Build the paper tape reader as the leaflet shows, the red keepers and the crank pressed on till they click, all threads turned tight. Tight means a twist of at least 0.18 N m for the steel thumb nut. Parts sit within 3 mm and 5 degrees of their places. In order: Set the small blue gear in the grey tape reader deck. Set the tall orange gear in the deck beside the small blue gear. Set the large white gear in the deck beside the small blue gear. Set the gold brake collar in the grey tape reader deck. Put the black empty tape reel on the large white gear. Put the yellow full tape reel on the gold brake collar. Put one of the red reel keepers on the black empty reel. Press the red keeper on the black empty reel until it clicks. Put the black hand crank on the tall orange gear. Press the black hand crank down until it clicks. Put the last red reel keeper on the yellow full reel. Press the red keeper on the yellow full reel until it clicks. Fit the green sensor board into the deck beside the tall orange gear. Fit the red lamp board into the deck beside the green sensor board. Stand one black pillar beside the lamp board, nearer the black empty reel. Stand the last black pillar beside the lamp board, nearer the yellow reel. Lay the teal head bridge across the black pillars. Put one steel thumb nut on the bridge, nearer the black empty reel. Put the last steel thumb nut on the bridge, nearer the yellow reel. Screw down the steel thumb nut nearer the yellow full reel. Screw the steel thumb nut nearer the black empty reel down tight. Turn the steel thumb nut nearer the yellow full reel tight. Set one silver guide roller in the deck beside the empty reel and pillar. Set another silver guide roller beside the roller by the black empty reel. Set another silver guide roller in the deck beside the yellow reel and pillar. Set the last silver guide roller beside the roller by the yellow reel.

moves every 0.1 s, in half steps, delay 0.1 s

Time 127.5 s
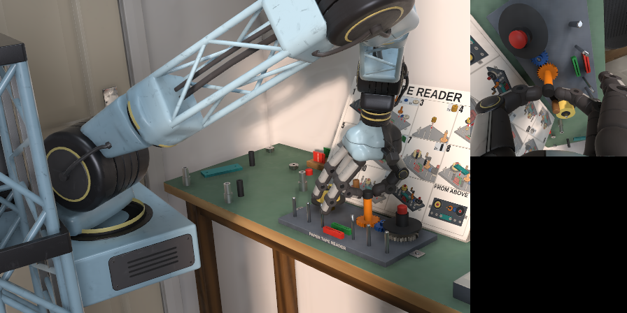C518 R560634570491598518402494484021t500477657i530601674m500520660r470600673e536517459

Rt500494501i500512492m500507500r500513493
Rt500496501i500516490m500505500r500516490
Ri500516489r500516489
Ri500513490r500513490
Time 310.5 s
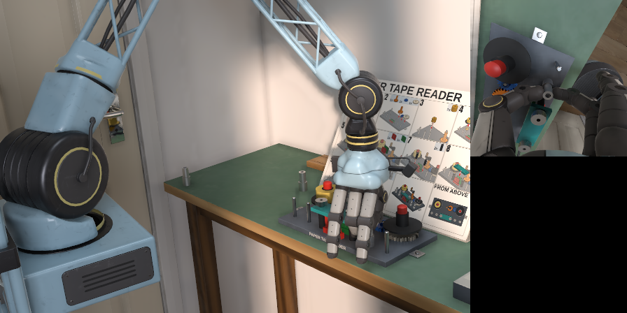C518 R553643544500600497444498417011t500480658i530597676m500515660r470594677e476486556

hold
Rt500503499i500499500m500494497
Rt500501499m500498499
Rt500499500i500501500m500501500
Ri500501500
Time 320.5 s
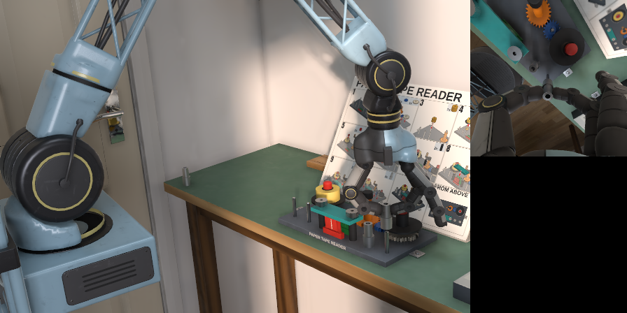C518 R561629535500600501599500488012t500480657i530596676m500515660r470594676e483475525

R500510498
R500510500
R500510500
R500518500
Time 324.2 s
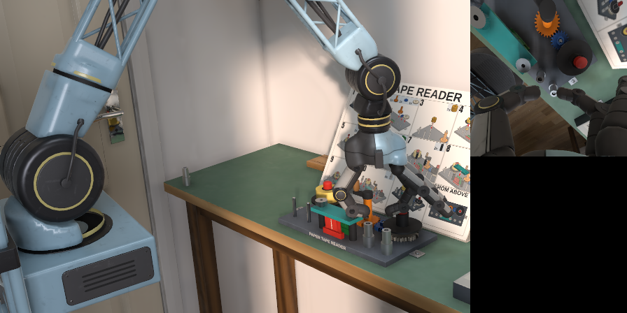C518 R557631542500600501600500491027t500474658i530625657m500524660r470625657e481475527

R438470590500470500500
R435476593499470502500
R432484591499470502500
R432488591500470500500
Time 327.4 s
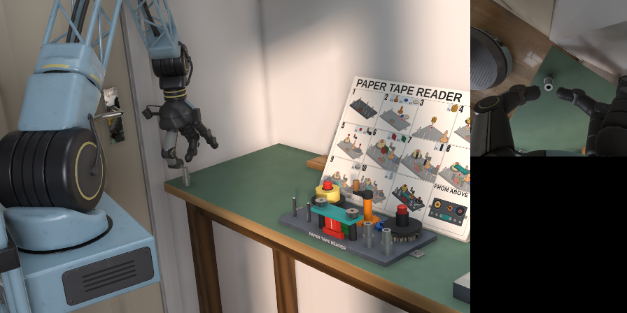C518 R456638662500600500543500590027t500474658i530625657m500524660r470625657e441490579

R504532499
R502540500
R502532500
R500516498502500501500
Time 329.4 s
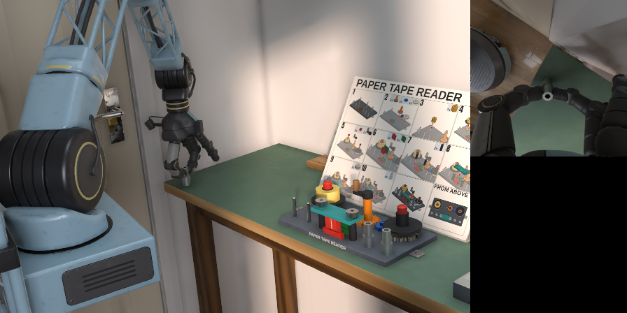C518 R456645662499600500543500590012t500480657i530618663m500514659r470618663e443494582

Ri500492506r500492506
R501496498i500492505r500492505
R510482491500494500500t500505499i500492505m500493497r500492505
R520468482500484500500i500492505r500494504
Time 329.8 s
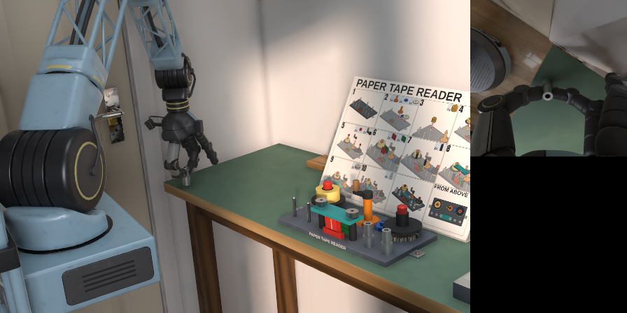C518 R456645662499600500543500590011t500480657i530608670m500514659r470608670e443493582

R532464471500472500500i500492504r500493504
R540470461500466500500
R545476456500462500500i500496502r500498501
R546476453500460500500i500495502r500498501
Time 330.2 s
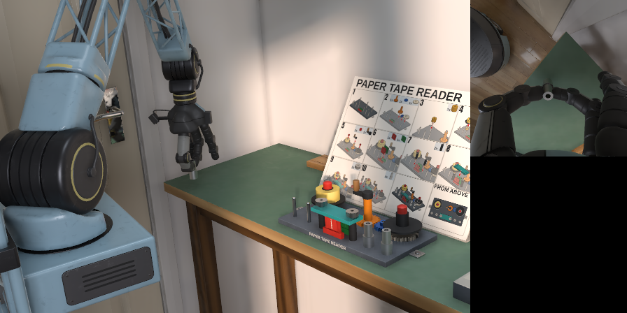C518 R463639656499600501524500597011t500480658i530599674m500515660r470600674e447489575

R545478451498460500500
R545482451498462500500
R544484452500462500500
R543484450500462500500
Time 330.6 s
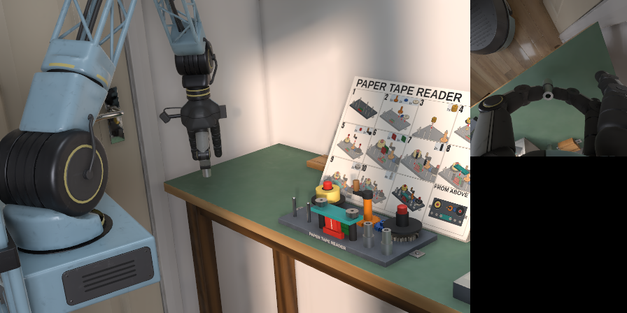C518 R472635646499600500496500600011t500480658i530595676m500515660r470599675e455484567

R545484448500462500500
R545486449498462500500
R543486450498462500500
R543488450500462500500
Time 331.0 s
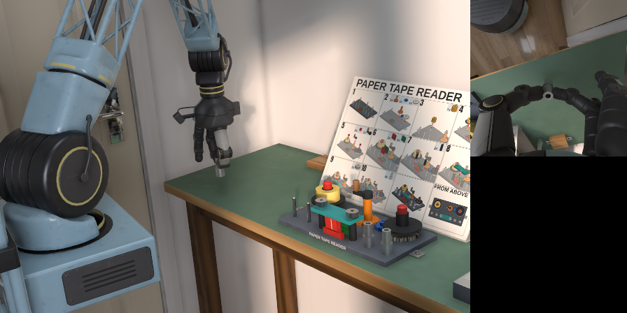C518 R481631636499600500468499595011t500480658i530595676m500515660r470599675e462480557

R543488448500460500500
R545488448500462500500
R542490446498462500500
R540492447498462500500
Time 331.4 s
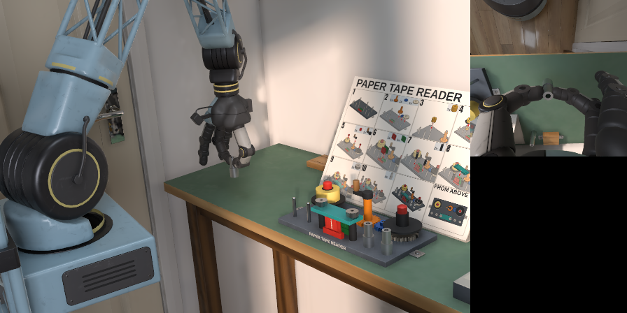C518 R490629625499600500443499582011t500480658i530595676m500515660r470599675e468477548

R543490448498462500500
R543490448500462500500
R543492448500462500500
R542494446498462500500
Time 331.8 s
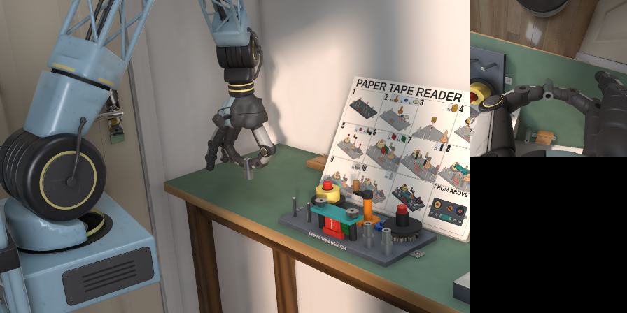C518 R499627615498600500423499564011t500480658i530595676m500515660r470599675e473475539

R542494446498460500500
R542494446500462500500
R542496446500462500500
R542496446498462500500
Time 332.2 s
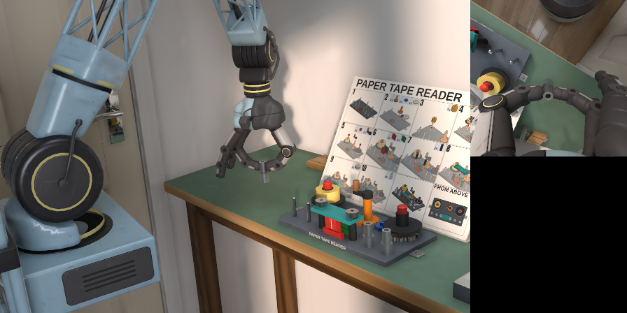C518 R508626603498600499408499540011t500480658i530595676m500515660r470599675e478474530

R543498448498462500500
R543498448500462500500
R542500446500462500500
R542502446500460498500
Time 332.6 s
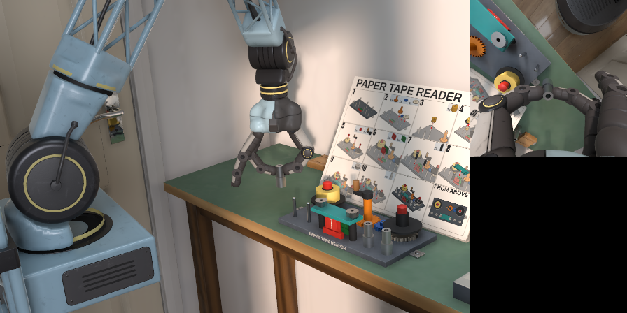C518 R516626593498600499401498513011t500480658i530595676m500515660r470599675e482474521

R542504446498460499500
R541508450498464500500
R537516458500472500500
R527522466500478500500
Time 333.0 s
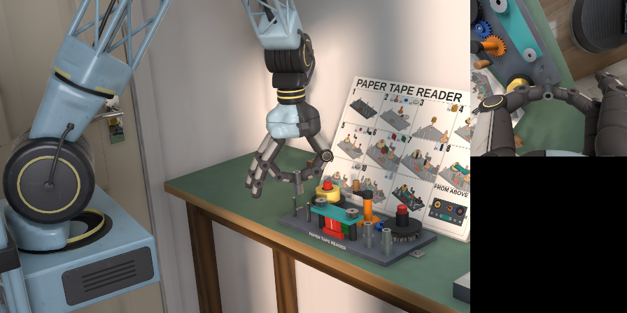C518 R525627582499600498401498486011t500480658i530595676m500515660r470599675e487475513

R514514482
R505504495
hold
hold
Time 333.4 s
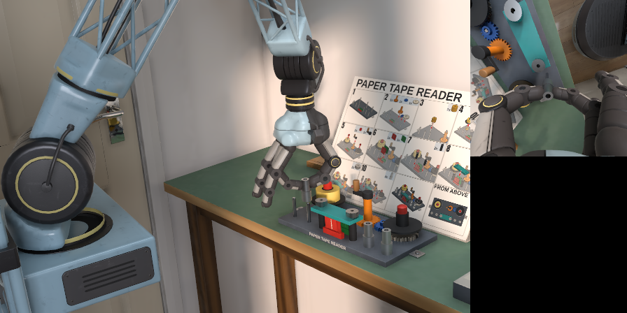C518 R528629579499600498402498479011t500480658i530595676m500515660r470599675e490476510

R501504498500500502500
R505506497
R505508497
R502508500
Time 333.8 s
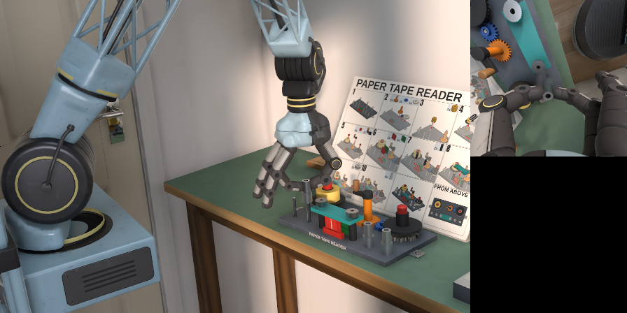C518 R528630578498600498402498479011t500480658i530595676m500515660r470599675e491477510

R498510500
R500512500
R500518500
R500526500
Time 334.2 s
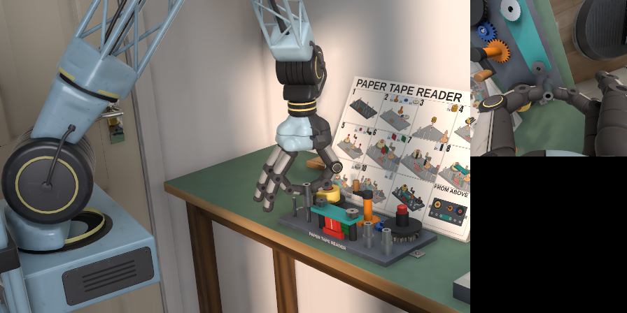C518 R528633578498600498402498479011t500480658i530595676m500515660r470599675e492478511

R498540500
R500548500
R500538500
R500522500
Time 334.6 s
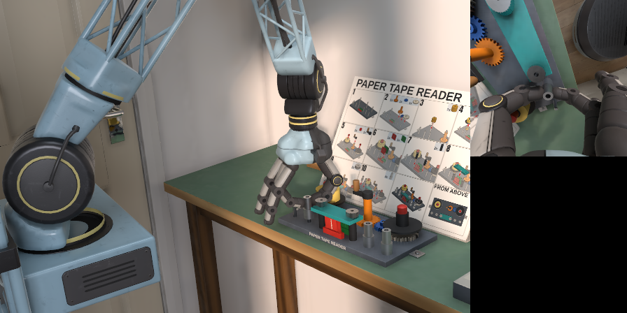C518 R528641578498600498402497479011t500480658i530595676m500515660r470599675e496481514

R498506499500498500500
hold
R500500500
hold
Rt500503498m500494497r500499500
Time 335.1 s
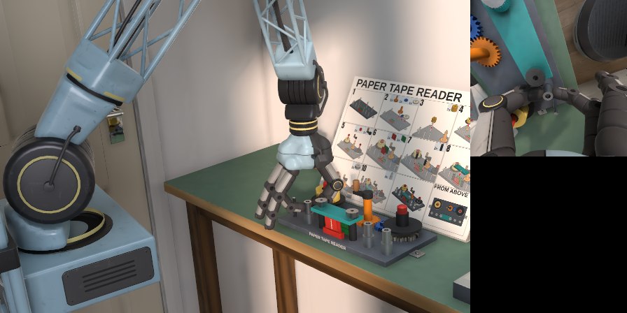C518 R528642578498600498402497478011t500480658i530595676m500515660r470599675e498483515

Rt500501499m500498499
Rt500499500m500501500r500501500
Rr500501500
Rt500499500m500501500
Rt500499500m500501500
Rt500496500m500503500
Rt500492501i500510495m500509500r500508495
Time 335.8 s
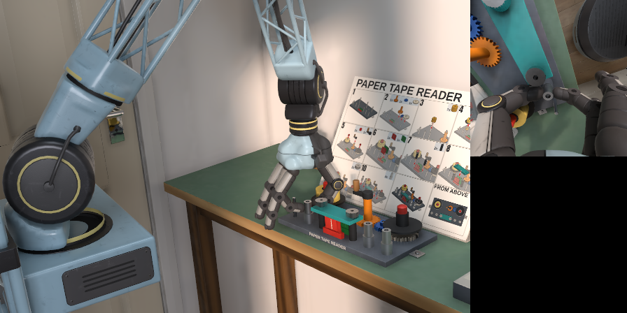C518 R528642578498600498402497478015t500479657i530595676m500517660r470599675e498483515

Ri500519489m500507500r500513492
Rt500497500i500520488r500515491
Ri500519487r500514490
Rt500501500i500513491r500511491
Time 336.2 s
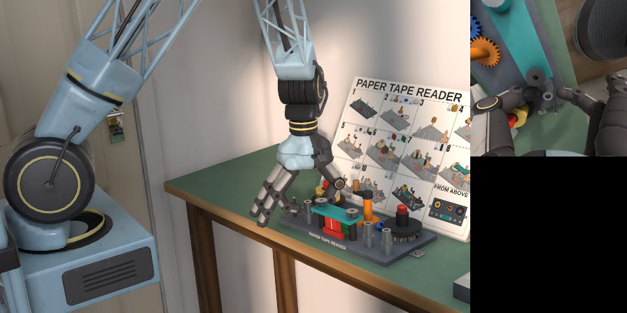C518 R528642578498600498402497478028t500473658i530613666m500524660r470613667e498483515

Ri500509493r500510492
hold
hold
R502470508i500501499r500501499e483486498
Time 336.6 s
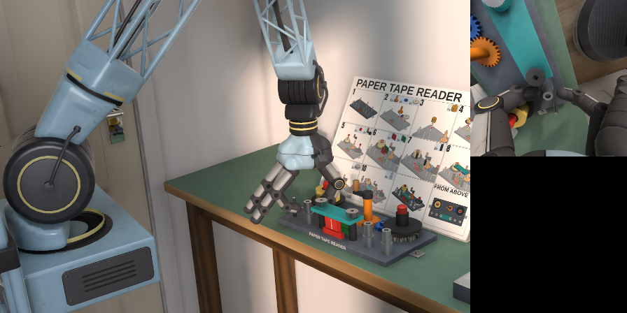C518 R528642578498600498402497478028t500473658i530624658m500524660r470624658e498483515

R501442520498500500500e472476495
R488430544489496497500e469480518
R477440564476492494500e472494554
R469456582471488491500
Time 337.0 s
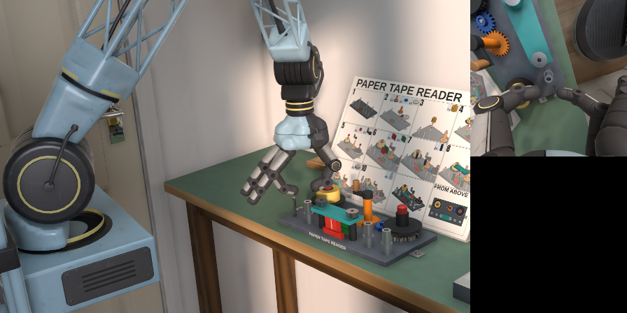C518 R527632584499600493403498477028t500473658i530624657m500524660r470624657e493480515

R466472587471488491500
R468486586473488490500
R481498596472488488500
R492506601470488487500
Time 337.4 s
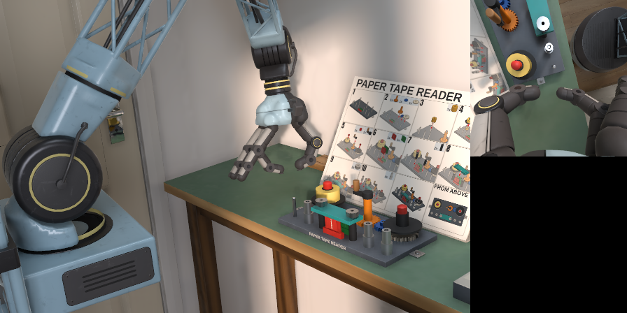C518 R521626601507596474405498469028t500473658i530624657m500524660r470624657e490483533

R514514606469486485500
R531520608469486485500
R549522605476488487500
R564524599485492489500
